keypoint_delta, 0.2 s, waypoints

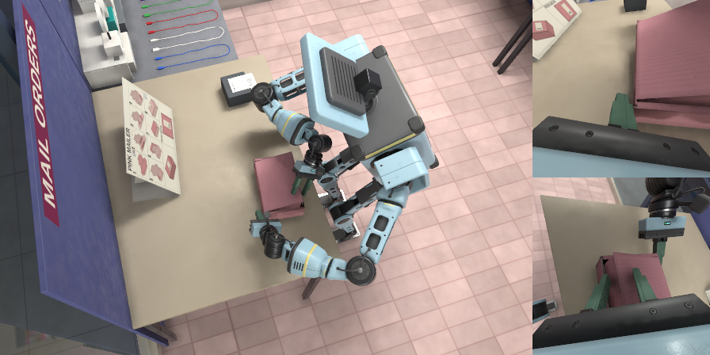R 169 1567 671, -33 69 -64, -84 -52 -13, 40. L 14 1631 603, -27 56 78, 95 26 15, 0. Base. Camera 1682, 2 91 42, 100 -3 0

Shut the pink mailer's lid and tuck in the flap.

R492495497522503505523521505 L500500501 B500500500
